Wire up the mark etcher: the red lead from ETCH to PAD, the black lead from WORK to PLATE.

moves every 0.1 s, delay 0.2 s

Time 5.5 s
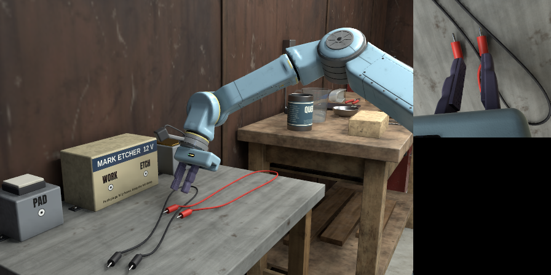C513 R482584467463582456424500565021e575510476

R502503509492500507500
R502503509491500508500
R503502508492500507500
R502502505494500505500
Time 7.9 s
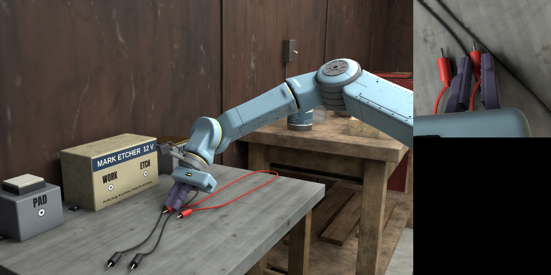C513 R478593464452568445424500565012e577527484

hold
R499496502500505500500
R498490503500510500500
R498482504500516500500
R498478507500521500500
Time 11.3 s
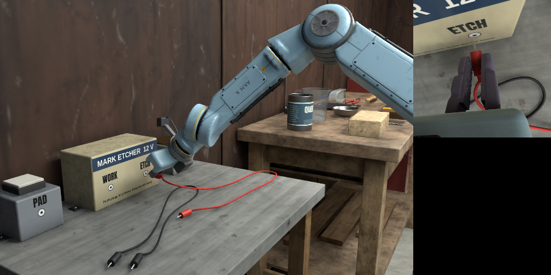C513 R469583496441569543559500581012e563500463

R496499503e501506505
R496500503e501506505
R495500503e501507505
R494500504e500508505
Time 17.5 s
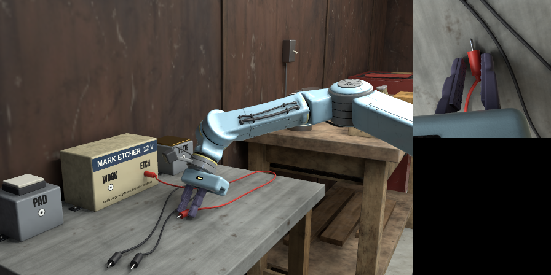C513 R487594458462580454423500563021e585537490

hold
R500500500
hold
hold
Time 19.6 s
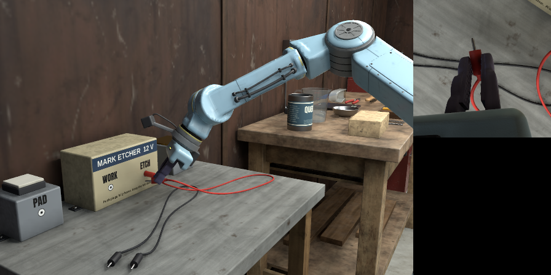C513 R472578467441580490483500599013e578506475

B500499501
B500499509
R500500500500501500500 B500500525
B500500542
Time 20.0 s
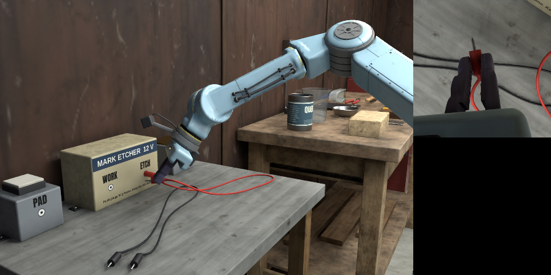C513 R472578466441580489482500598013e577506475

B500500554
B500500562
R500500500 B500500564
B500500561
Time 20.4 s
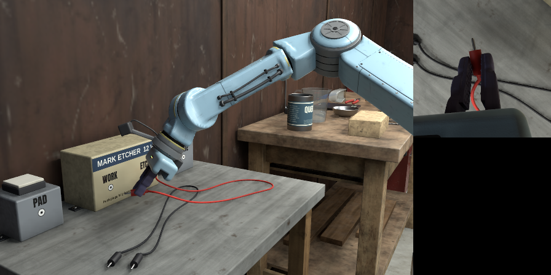C513 R461578440444580481468500595013e564505466

B500500551
B500500536
B500500520
hold
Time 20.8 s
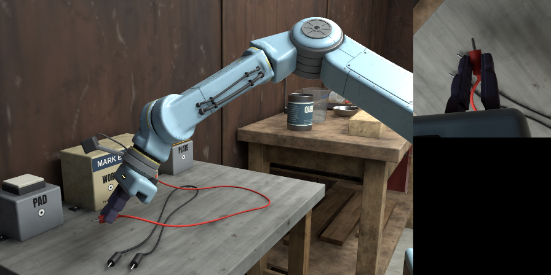C513 R455578413447580472454500589013e552505454

hold
hold
hold
hold
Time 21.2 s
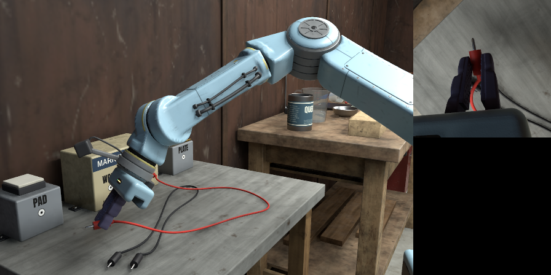C513 R455578411448580472453500588013e551505454

R496500503500505500500
R492501507500511500500
R487501510500516500500e492487481
R483501514500522500500e489489478
R481502517500525500500e487491476
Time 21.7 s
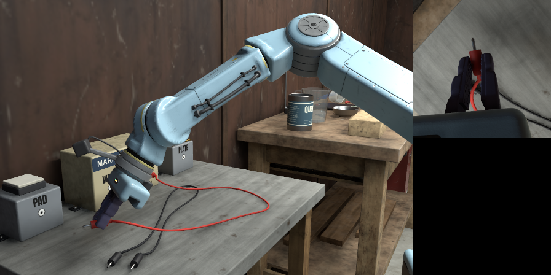C513 R453578413446580476460500592013e550503450

R480501517500526500500e485494475
R480501518500527500500e484499477
R480501518500527500500e483506482
R480502519500527500500e482513486
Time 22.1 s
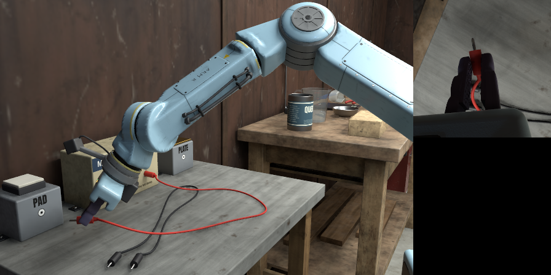C513 R444579421441580499499500600013e543500439

R479503520500527500500e480520489
R477507519500524500500e479528493
R477509519500520500500e478534495
R480510516501514500500e481534497
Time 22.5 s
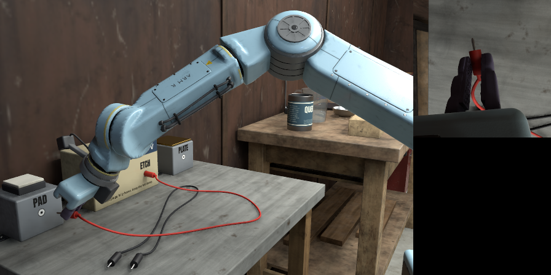C513 R435580429445580523539500592013e535509434

R485509512501508500500e487528499
R492506507e493516500
R498503503500501500500e498506501
hold
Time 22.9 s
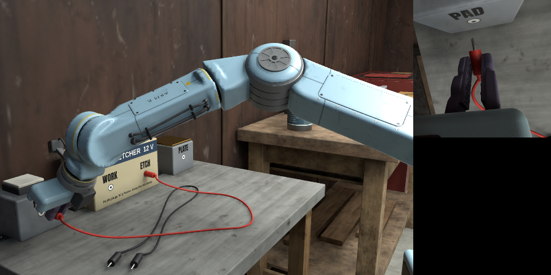C513 R427584435450580533555500584013e529520433

R500500500
hold
hold
R498501502500501500500
R496501504500502500500e497509501
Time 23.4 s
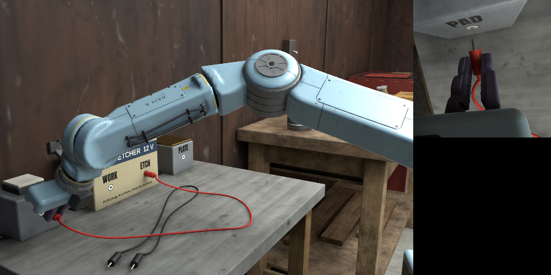C513 R427584435450580533555500583013e529520434

R495501504e498510502
R495501504e499509502
R495500504e497508500
R494501505
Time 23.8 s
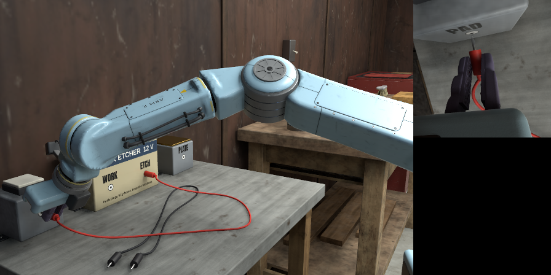C513 R425585437451580534557500582013e528524434

R493500505
R492500506
R492500505
R492500506501501501500
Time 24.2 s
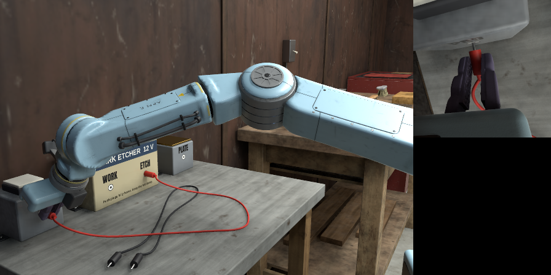C513 R423585438451581534556500583013e526527433

hold
R496500503
R498500502
R501500500
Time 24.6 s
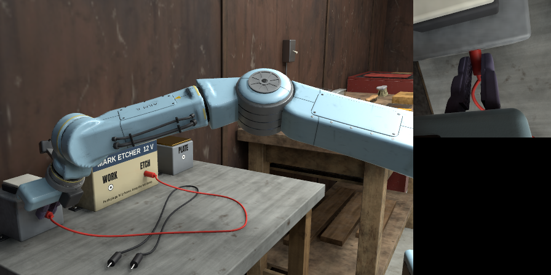C513 R422585439452581534557499582013e525528432

hold
hold
R501500500500500500510
R501500500500500500508
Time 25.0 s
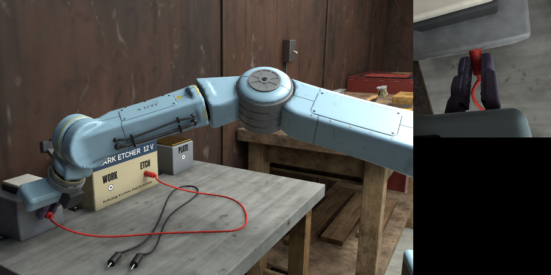C513 R422585439451580534557500582013e526528433

hold
hold
hold
R501499500
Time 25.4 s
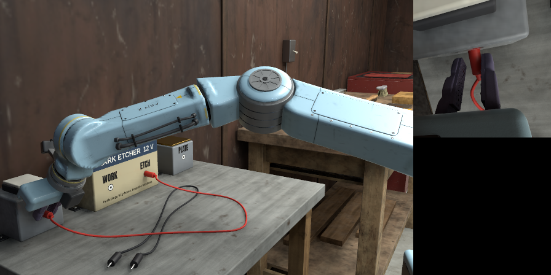C513 R422585439451580534557500582021e526528433

R502498500
hold
hold
hold
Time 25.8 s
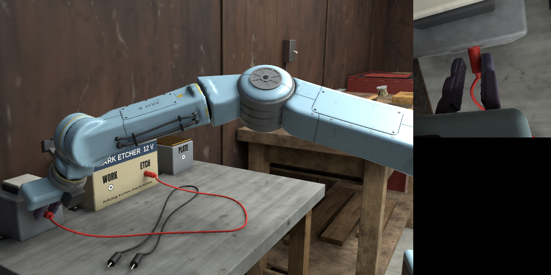C513 R422584439451580534557500582021e526527433

R505494497500498500500
R509487493500494500500
R512484491500486500500
R512486489500479500500
R514489490500475500500
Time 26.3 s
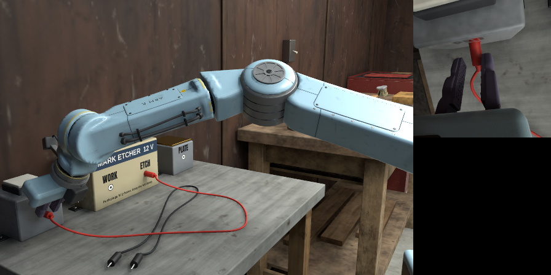C513 R425581437448580531551500586021e531522438

R516491489501473499500
R518494489501473499500
R520497489500473499500
R521499490500473500500
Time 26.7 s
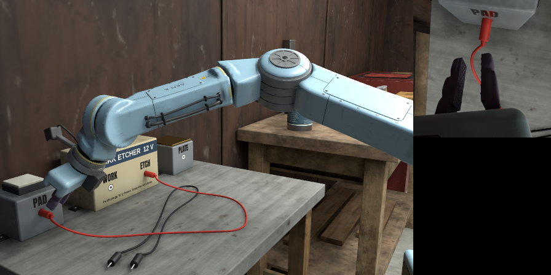C513 R432576432441580510515498599021e539520450

R522500491500473500500
R522500491500473500500e517513522
R523501491500473499500e514507516
R523501491500473499500e512506513
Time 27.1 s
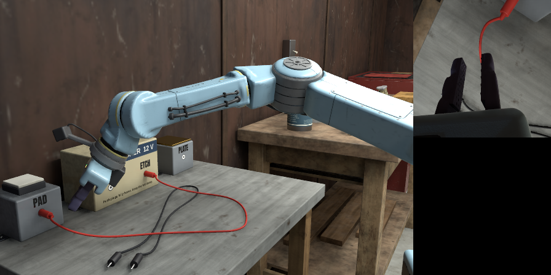C513 R441576428443581486475499597021e548525461

R523502491500473499500e509512512
R521503491500473499500e506516510
R520504490500473499500e503513506
R519506490500473499500e500516504
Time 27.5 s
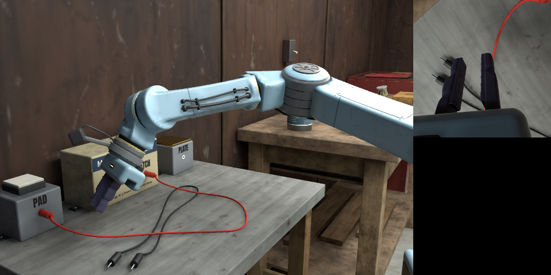C513 R451576423454581465438499579021e552530466

R516508491500473499500e496519501
R511513492500474499500
R506516492500476499500
R502514493500481500500
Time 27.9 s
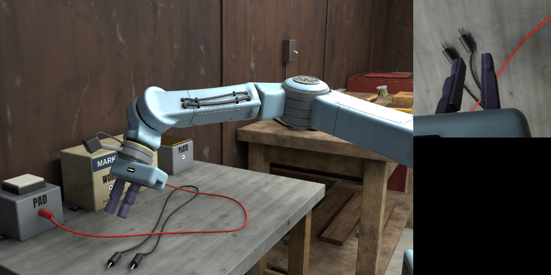C513 R459579419472582450412499548021e550537467

R500510495500488500500
R500505497500494499500e493501494
hold
hold
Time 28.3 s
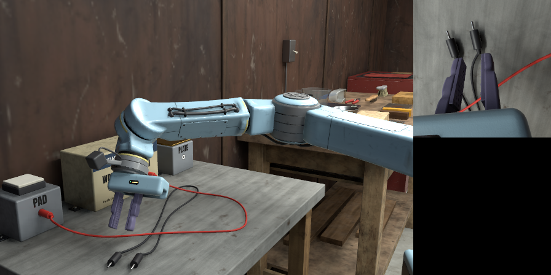C513 R460584417485582444403500526021e546542464

hold
hold
R499506495
R497513490e496501496
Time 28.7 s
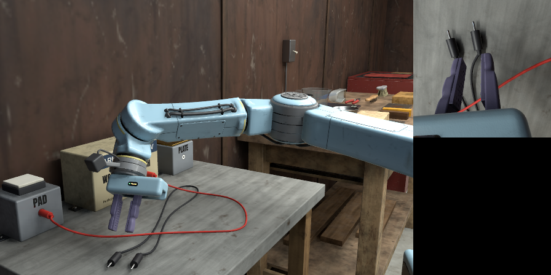C513 R460584417487582444403501524021e546542464

R496519487500499500500e494501494
R497520487e494501494
R498517491e496502496
R499510495e498502498
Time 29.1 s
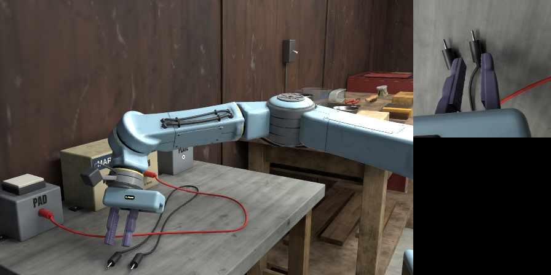C513 R459591412487582444403501523021e543543461

R500505498e499500499
hold
hold
R500500500500500500479
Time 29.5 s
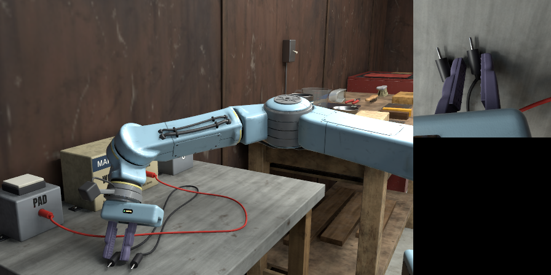C513 R458594410487582444403500523021e542543461

hold
hold
hold
hold
hold
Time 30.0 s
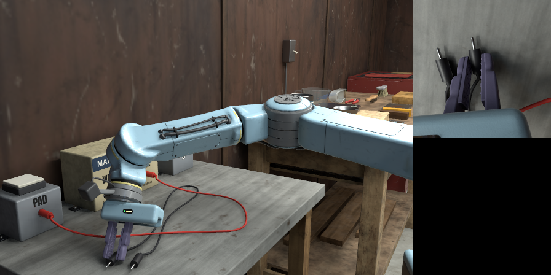C513 R458594410487582444403500523013e542543461

hold
hold
R500492503500505500500
R499484506500511500500
R499476510500517500500
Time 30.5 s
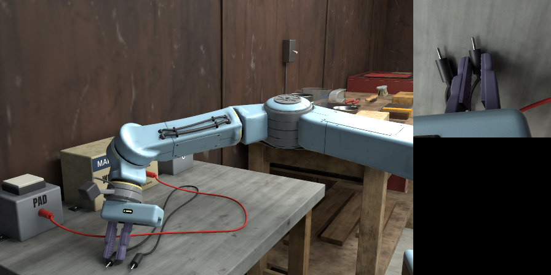C513 R458594410487582444403501524013e543542461

R499472514500523500500
R500475519500525501500
R499482523500526501500
R499489527499527500500
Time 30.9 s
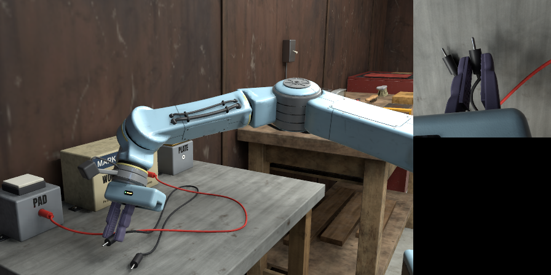C513 R458583416471582451414500551013e551529465

R500493529499527500500e517466499
R501496530500527500500
R501499530500527500500
R501500531500526500500
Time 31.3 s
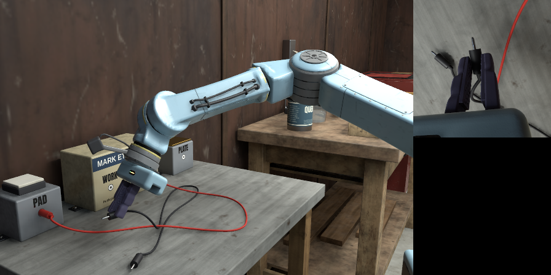C513 R458579426455582464438500578013e557518466

R501500532500527500500
R501500531500527500500e499471479
R502500531500527500500e498477481
R503500531500527499500e497482483
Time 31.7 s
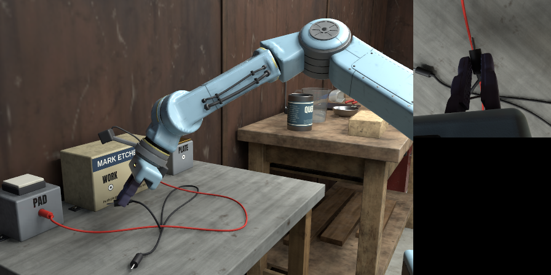C513 R458579442444582489480500598013e559501457

R503500531500527499500e495487485
R501501532500527500500e493493488
R499502532500527500500e492500493
R494506529500524500500e489511499
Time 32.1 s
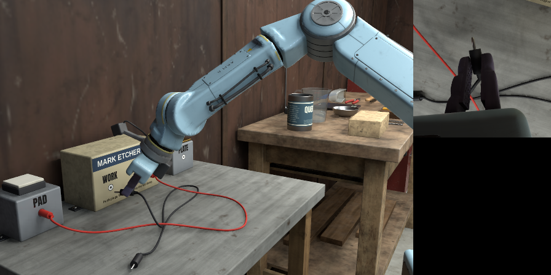C513 R459579456444582512521500598013e558496451

R489511527500520500500e487522506
R486512520500513500500e487526509
R487510512500507500500e489524508
R492506506500503500500e494515505
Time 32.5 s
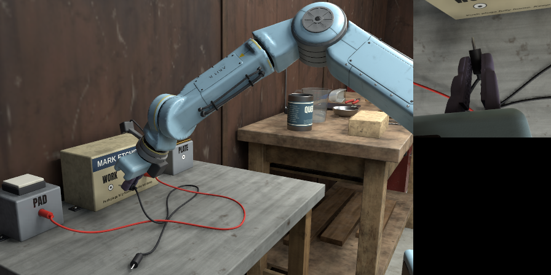C513 R456582468451582530552500585013e553503453

R497503502
hold
hold
hold
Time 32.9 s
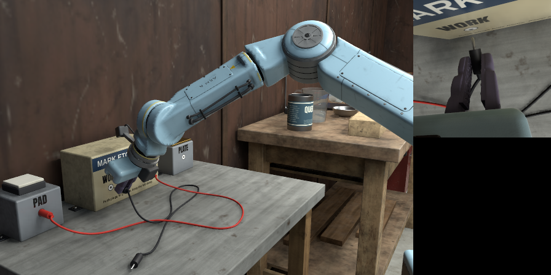C513 R453584471452582532556500583013e551507454

hold
R499500501500501501500
R498500502501501501500e500505504
R497500503e500508506
R496501504e500509506
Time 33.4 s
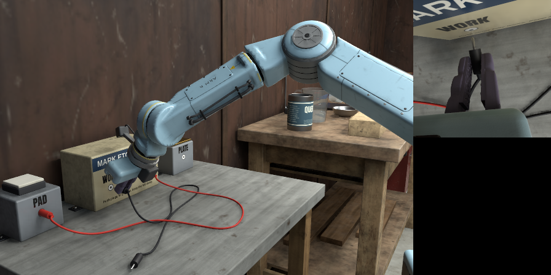C513 R453584471452581533556500583013e551508455

R494500504e499510505
R494500504e498511505
R493500505e498512505
R493500506e498511504
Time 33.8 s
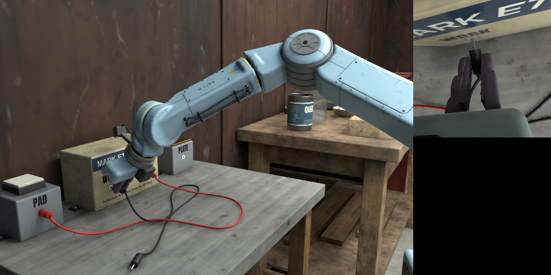C513 R451585472452581533556500583013e550512457

R492500506
R493500506
R493500506
R497500503
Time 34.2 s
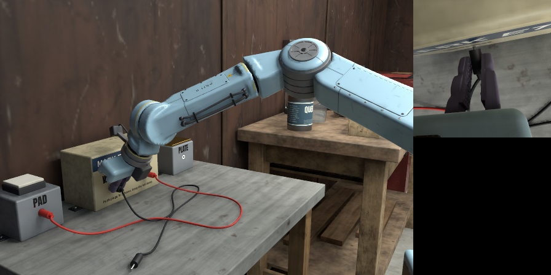C513 R449585474453582533556500583013e549516458

R499500502
R502500500
hold
hold
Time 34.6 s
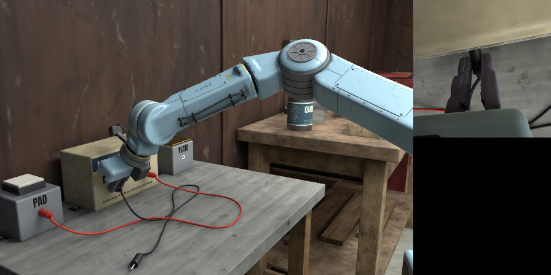C513 R449585474452581533556500583013e550516459

R502500500500500500510
R502500500500500500508
hold
hold
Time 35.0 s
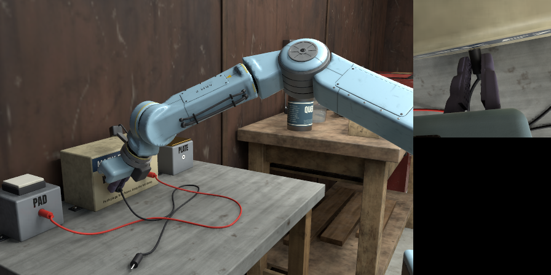C513 R449585474452581533556500583021e550515459

hold
R501499500
R502498500
hold
hold
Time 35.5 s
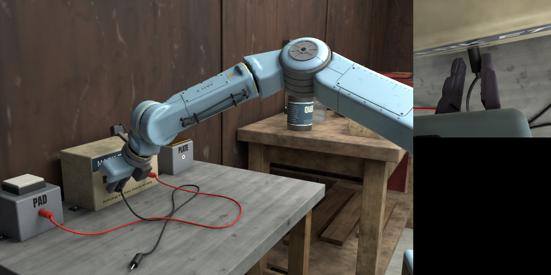C513 R449584474452581533556500583021e550515459

hold
R505493496500498500500
R510486492500494500500
R514481489500486500500
R515483485500479500500
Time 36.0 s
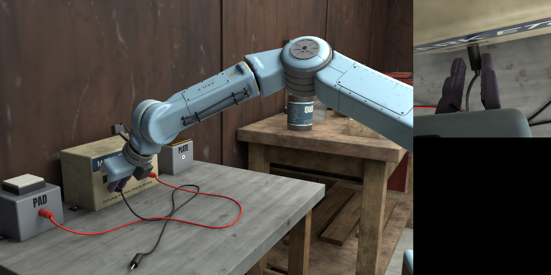C513 R451582473451581532554500584021e553512460

R514488479500475500500
R511491473500472500500
R509495471500472500500
R508498469500472500500
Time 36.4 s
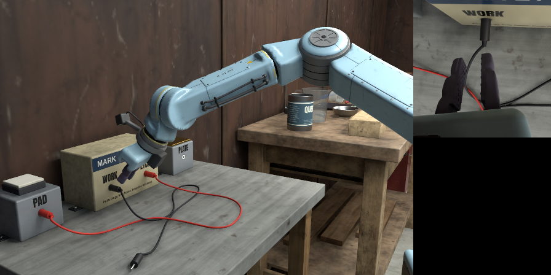C513 R457576464444581514524500597021e564511467

R508499466500472500500
R508500466500473500500
R508500466500472500500
R508500467500472500500e499518506
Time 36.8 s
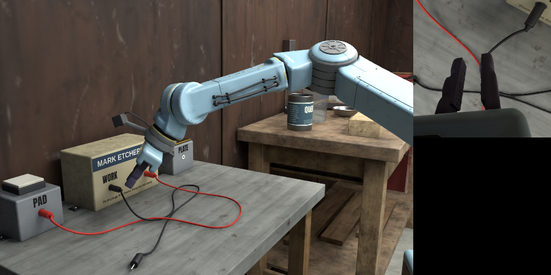C513 R461575450443581490482500598021e568519474

R508500467500472500500e496513502
R508500466500472500500e491516500
R508502467500472500500e489515498
R509503469500472500500e488511496
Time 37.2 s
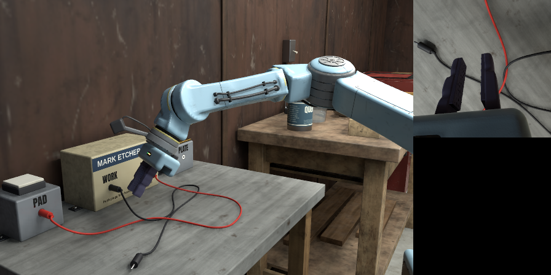C513 R465574436452581467443500582021e566527475

R508504470500473500500
R507509473500473499500
R504515479500474499500
R503519484500476500500e480518490
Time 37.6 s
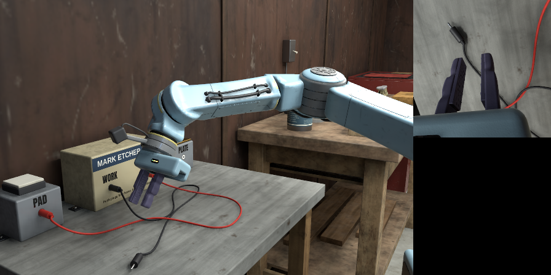C513 R468576422470581450414500552021e559533473

R501518489500481500500e484509490
R501513493500487500500e487507492
R500507497500494500500e494503496
R500502500500498500500
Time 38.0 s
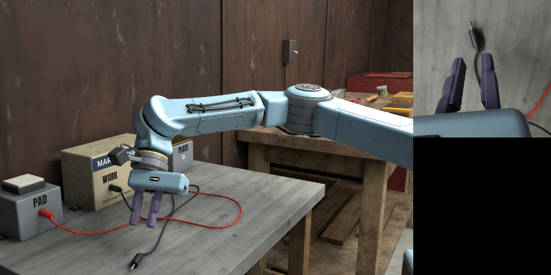C513 R469583416487581443402500521021e553539469

hold
R500500500
hold
hold
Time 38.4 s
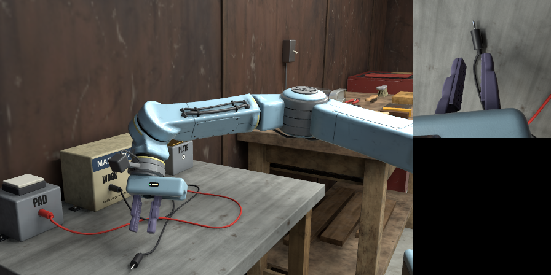C513 R469584415490581442402500517021e552539469

R499506495
R498512489
R497518486
R497520486e493506495
R498517489500499500500e494501495
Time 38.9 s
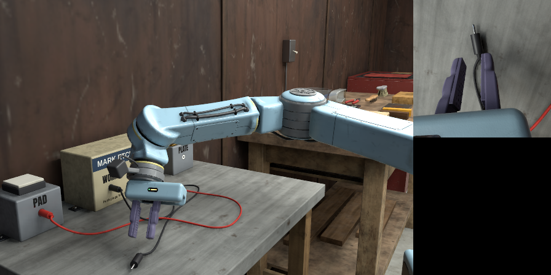C513 R469588412490581442402500517021e550542468

R499510494e497499497
R500505499
hold
hold
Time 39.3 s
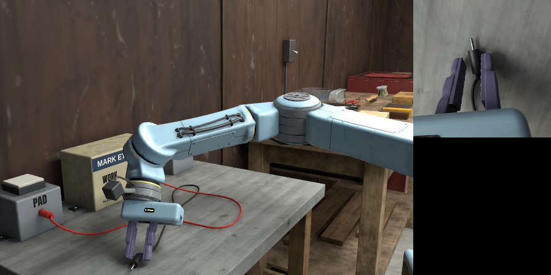C513 R468594409490581442401500517021e548542466

R500500500500500500479
hold
hold
hold
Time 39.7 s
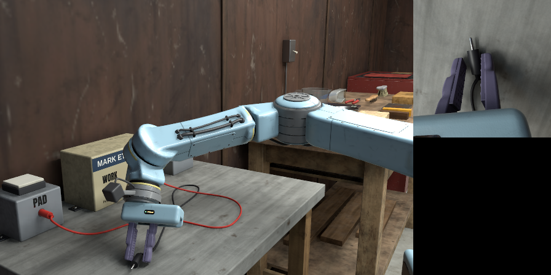C513 R468594409490581442401500517014e548543466

hold
hold
hold
hold
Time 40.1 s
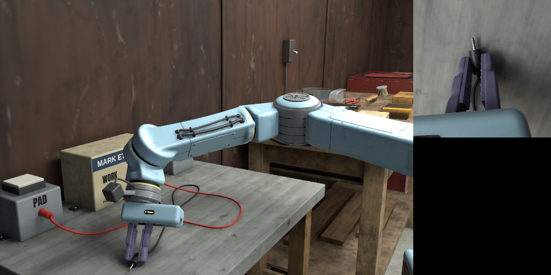C513 R468594409490581442401500517012e548543466

R501490503500503500500
R502479508500507500500
R504470517500513500500
R505467526500518500500
R509474538499521500500
